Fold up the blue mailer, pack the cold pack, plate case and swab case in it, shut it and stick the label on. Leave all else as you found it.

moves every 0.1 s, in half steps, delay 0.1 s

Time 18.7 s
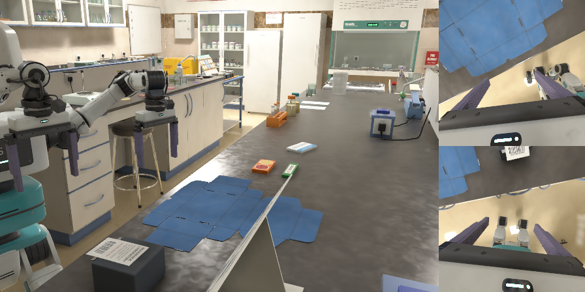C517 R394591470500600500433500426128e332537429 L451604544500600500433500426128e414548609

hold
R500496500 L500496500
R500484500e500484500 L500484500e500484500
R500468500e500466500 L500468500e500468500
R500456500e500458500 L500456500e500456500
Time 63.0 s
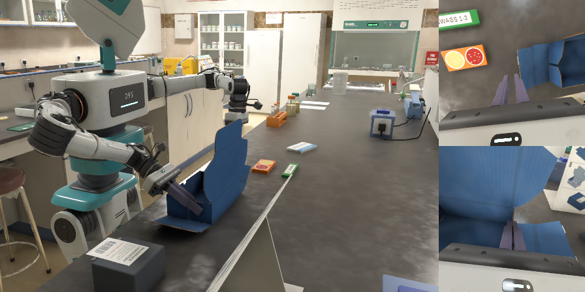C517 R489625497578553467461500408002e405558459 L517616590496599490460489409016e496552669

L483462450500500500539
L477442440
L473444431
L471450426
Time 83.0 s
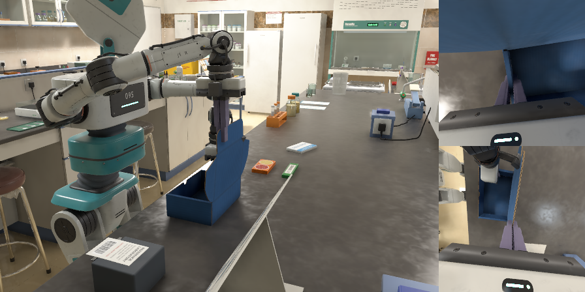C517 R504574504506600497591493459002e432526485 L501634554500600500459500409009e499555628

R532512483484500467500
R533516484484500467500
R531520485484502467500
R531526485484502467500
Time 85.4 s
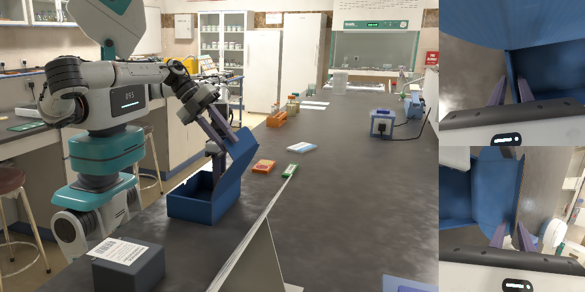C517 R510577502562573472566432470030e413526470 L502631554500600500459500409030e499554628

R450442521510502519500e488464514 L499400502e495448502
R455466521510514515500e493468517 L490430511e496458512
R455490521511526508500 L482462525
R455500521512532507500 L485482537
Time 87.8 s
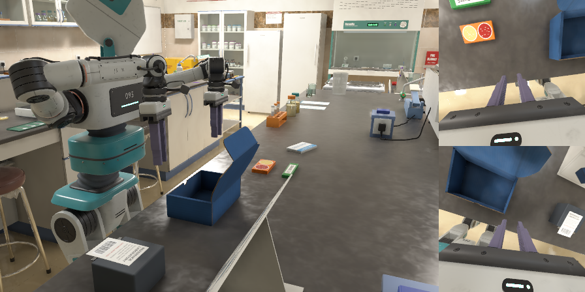C517 R459591502504600493479494402030e397527462 L499597605500600500462500408030e491542677

R470532484512530504500 L500490543
R483518489507518504500 L499494524
R495506497 L500498509
hold
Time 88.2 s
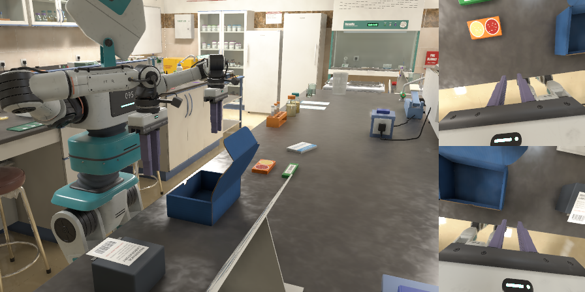C517 R454596499500600500462500407030e390532459 L499596612500600500462500408030e487543684

R500500500500500500500 L500500500500498500500
hold
L500500500500500500500
hold
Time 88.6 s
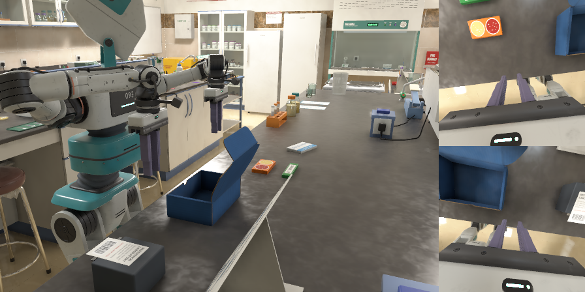C517 R454596499500600500462500407030e390532459 L499596612500600500462500407030e487543684

R500500500
hold
hold
R498498499
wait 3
B501500495
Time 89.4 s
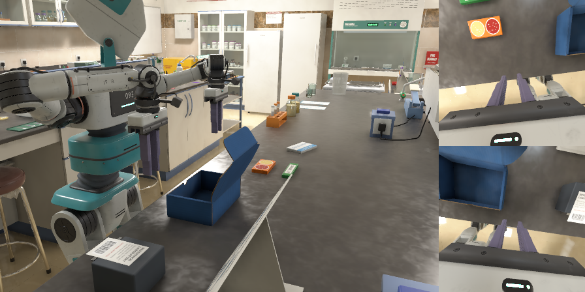C517 R454596499500600500462500407030e390532459 L499596612500600500462500407030e487543684

B504500481
L499500497 B507500463
R499502497 B510500451
L500500496 B510499450
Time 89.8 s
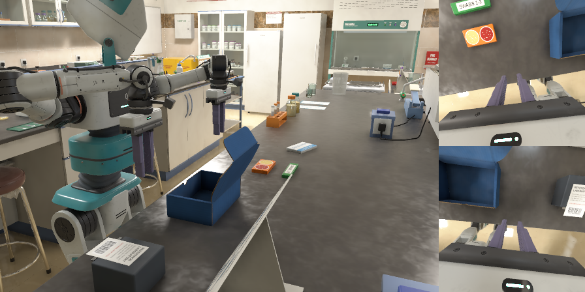C517 R448596493500600500455500411030e384532458 L502596602500600500455500411030e493543678

B509499459
B505500476
L501500503
R503498504 L502500505
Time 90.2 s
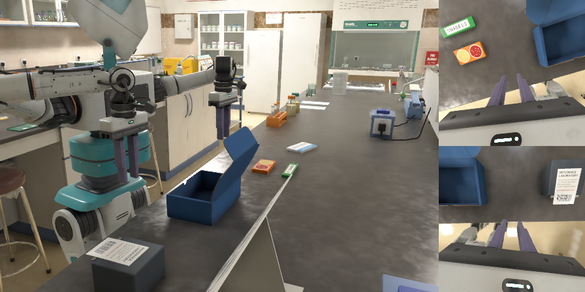C517 R440596486500600500446501416030e370532458 L505596588500600501446500416030e507543662

L500500504
hold
hold
hold
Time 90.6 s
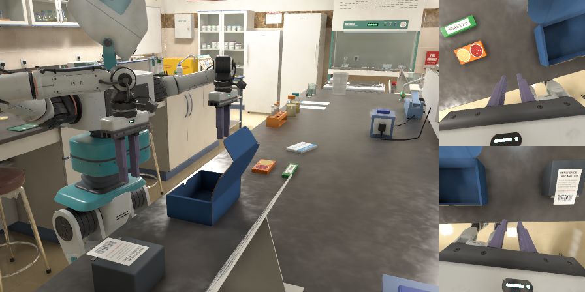C517 R441596487500600500447500415030e371532458 L505596590500600500446500416030e506543663

hold
L513530480504516500540
L527556462509530500540
L540558476511536501540
L548544503509536500540
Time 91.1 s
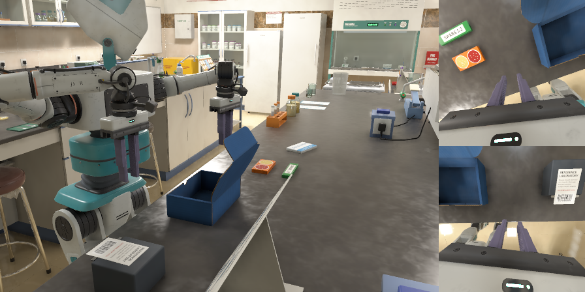C517 R441596487500600500446500416030e371532458 L508602586500600504437503422030e509545657

L558528535509536500540
L567516558509536500540
L570510573509536500540
L572506579509536500540e484502543
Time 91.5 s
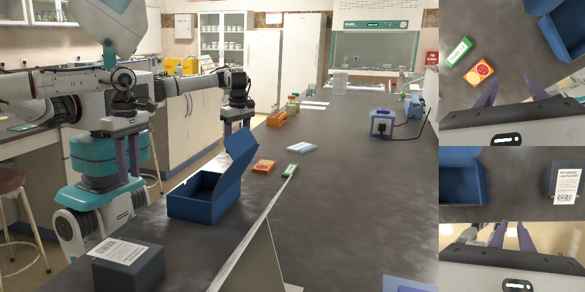C517 R441596487500600500447500416030e371532458 L518609590500599510420506440070e509548658

L571506580509536500534e484500539
L572504579510534498500e485502533
L572506579510534498500
L572504579510536498500
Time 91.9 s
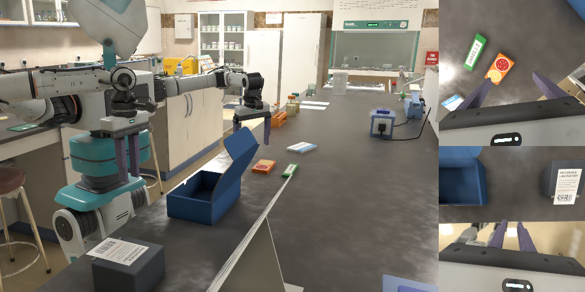C517 R441596487500600500446500416030e371532458 L536610609503598517406509467116e505549667

L571506580511536501500
L571506580511536501500
L573506579510536498500
L572506579510536498500e492500516
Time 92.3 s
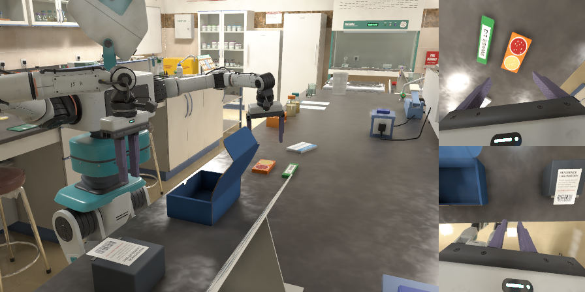C517 R441596487500600500446500416030e371532458 L552612627507597522401509494116e503551672

L572506579510536498500e494494511
L573506579510534498500e495502509
L572506579510534498500e496506507
L573504577510536498500
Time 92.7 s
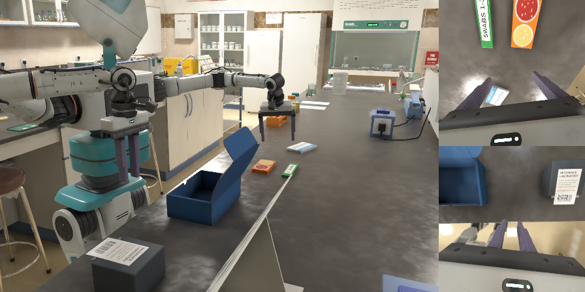C517 R441596487500600500447500416030e371532458 L567613645513596526403508521116e501551675

L574504578510536498500
L574506578510536498500
L574506575510536498500
L574504575510536498500
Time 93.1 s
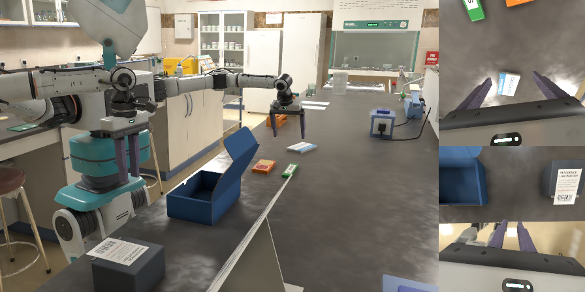C517 R441596487500600500447500416030e371532458 L581614660519594528410505544116e501552675

L574506578510536498500
L569506570510534498500
L546502542506522497500
hold
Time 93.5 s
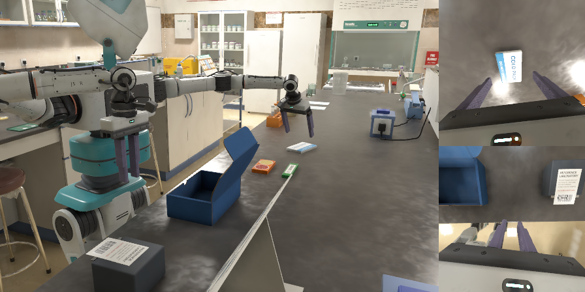C517 R441596487500600500446500416030e371532458 L596616678526592529425500566116e505554668

hold
hold
L503500499500500500500
hold
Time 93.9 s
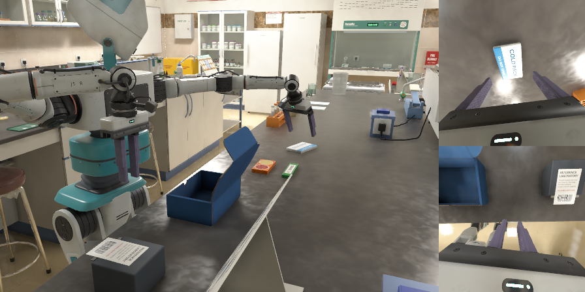C517 R441596487500600500446500416030e371532458 L600616681529591529429500571116e506554667

hold
L505532503
L510564507
L511572506
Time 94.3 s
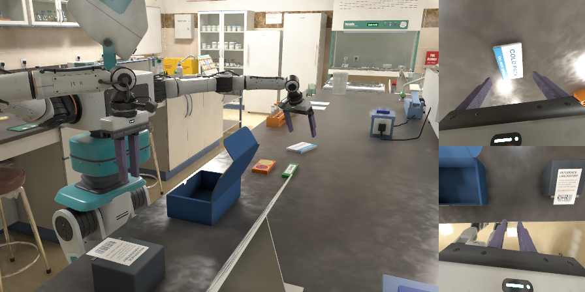C517 R441596487500600500447500416030e371532458 L601618681529591529429500571116e506555666

L507560504
L502544501
L500532500
L501518498
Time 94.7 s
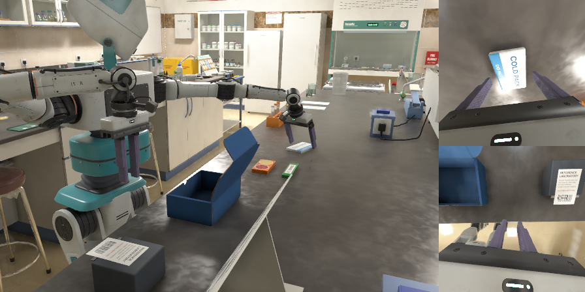C517 R441596487500600500447500416030e371532458 L602631683529591529429500571116e508562662

hold
hold
L499498502500500500460
L501500503
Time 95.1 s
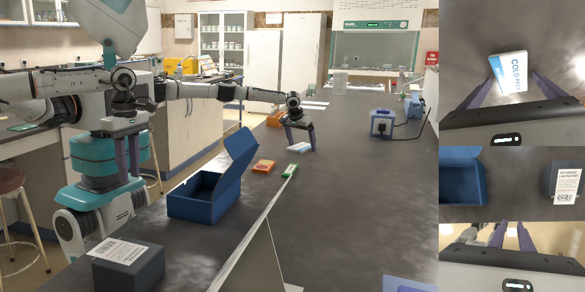C517 R441596487500600500446500416030e371532458 L602634682529591529429500571116e508563661

hold
hold
hold
hold
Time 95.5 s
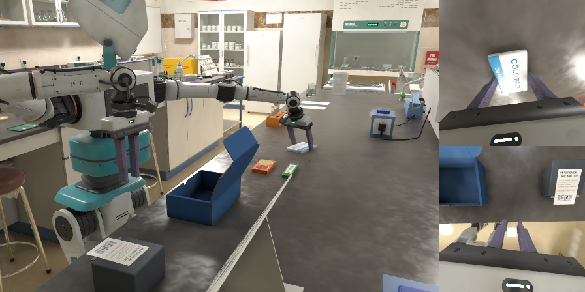C517 R441596487500600500446500416030e371532458 L602634683529591529430500571085e508563661

L498494499
L496464495e494474520
L493432492e490458528
L489416490
L489420490
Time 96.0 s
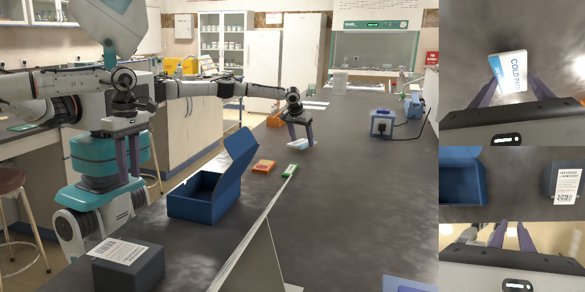C517 R441596487500600500446500416030e371532458 L602629682529591529429500571085e507558665

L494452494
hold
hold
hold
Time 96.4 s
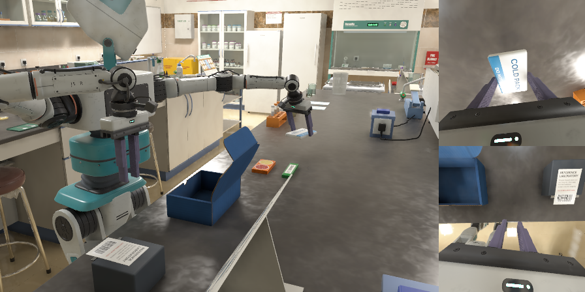C517 R441596487500600500447500416030e371532458 L600616680529591529429500571085e506554667

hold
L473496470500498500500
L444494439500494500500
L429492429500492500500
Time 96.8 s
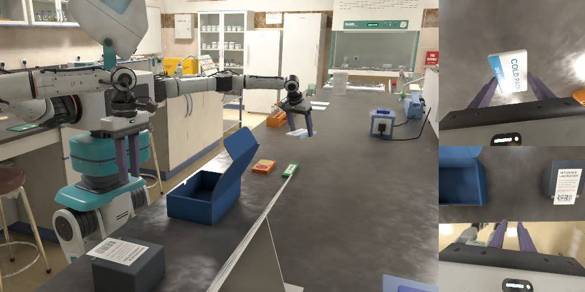C517 R441596487500600500446500416030e371532458 L598616678528591529429500570085e504553670

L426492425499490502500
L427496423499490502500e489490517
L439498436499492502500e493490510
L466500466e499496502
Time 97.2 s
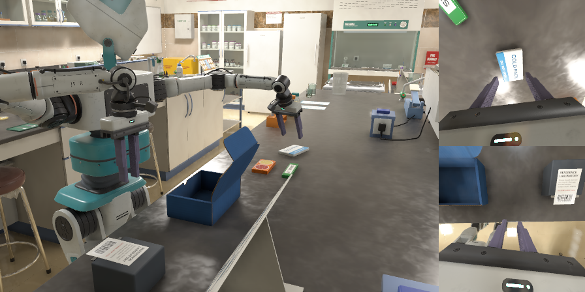C517 R441596487500600500446500416030e371532458 L585614663528591531425501566076e499552678

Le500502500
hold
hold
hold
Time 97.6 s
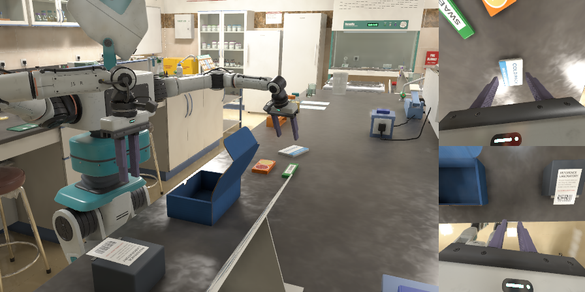C517 R441596487500600500447500415030e371532458 L579614657527591531423500564076e499552679

L517512518492502507540
L532526537486504513500
L537532545483504516500
L536534539484506514500
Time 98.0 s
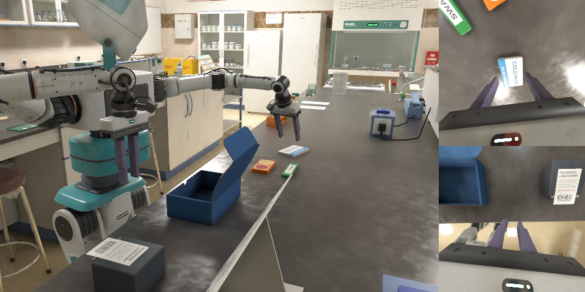C517 R441596486500600500446500416030e371532458 L581616660523593527424500565076e500553677

L527542530488504510500
L518550521493502505500
L511550510496502503500
L505544503
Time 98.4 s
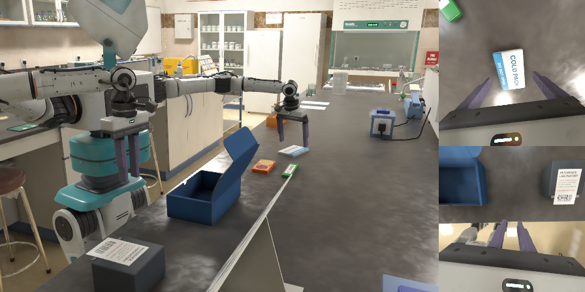C517 R441596487500600500447500416030e371532458 L588626668514598516426500567116e505556670

L502534501
L500524500
L500514500
hold
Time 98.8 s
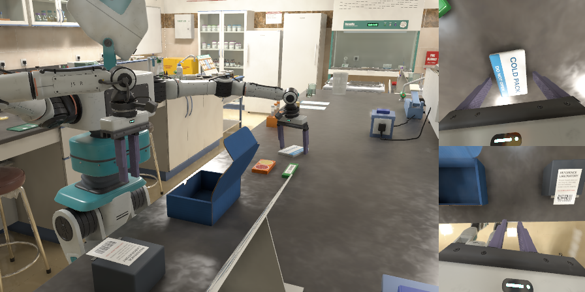C517 R441596487500600500446500416030e371532458 L589634668514598515427500568116e505559668

hold
L500498500500500500460
L500498500500500500460
L500500500500500500460
hold
